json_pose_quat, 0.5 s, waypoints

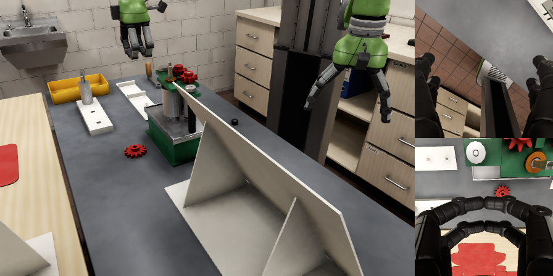R 588 -177 1095, 0 0 -100, 34 94 0, 0, tips 18 -6 131, 18 7 131, -18 6 131, -18 -6 132. L 456 336 1060, 0 0 -100, 32 -95 0, 126, tips 18 74 147, 18 -74 147, -18 -74 147, -18 74 147. Base. Camera 1089 503 1345, -64 -56 -52, -65 76 -1
{"right": {"position": [0.588, -0.177, 1.095], "rotation": [0.002, -0.172, -0.985, -0.001], "gripper": 0.000, "thumb": [0.018, -0.006, 0.131], "index": [0.018, 0.007, 0.131], "middle": [-0.018, 0.006, 0.131], "ring": [-0.018, -0.006, 0.132]}, "left": {"position": [0.456, 0.336, 1.060], "rotation": [0.000, 0.987, 0.162, -0.001], "gripper": 0.126, "thumb": [0.018, 0.074, 0.147], "index": [0.018, -0.074, 0.147], "middle": [-0.018, -0.074, 0.147], "ring": [-0.018, 0.074, 0.147]}, "base": [0.000, 0.000, 0.000]}

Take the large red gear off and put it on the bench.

{"right": {"position": [0.627, -0.158, 1.060], "rotation": [0.003, -0.045, -0.999, 0.000], "gripper": 0.028, "thumb": [0.018, -0.026, 0.132], "index": [0.018, 0.027, 0.131], "middle": [-0.018, 0.027, 0.131], "ring": [-0.018, -0.026, 0.131]}}
